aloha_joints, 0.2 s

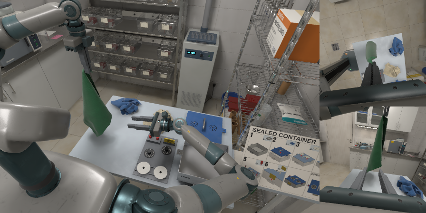R joints 51 43 -65 110 -54 35 -64, 535 17 206, -2 98 -17, 100 2 0, 45. L joints 124 38 -95 94 119 -105 -35, 564 222 468, -1 0 -100, 100 -5 -1, 3. Torso joints 763. Base. Camera -52 -285 912, 71 19 -68, 27 -96 2
[2.173, 0.670, -1.650, 1.636, 2.070, -1.830, -0.604, 0.02, 0.897, 0.755, -1.130, 1.923, -0.934, 0.617, -1.122, 0.35, 0.763, 0.000, 0.000, 0.000]

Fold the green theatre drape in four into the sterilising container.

[2.173, 0.669, -1.653, 1.637, 2.070, -1.828, -0.739, 0.03, 0.894, 0.739, -1.139, 1.923, -0.946, 0.601, -1.117, 0.35, 0.764, 0.000, 0.000, 0.000]
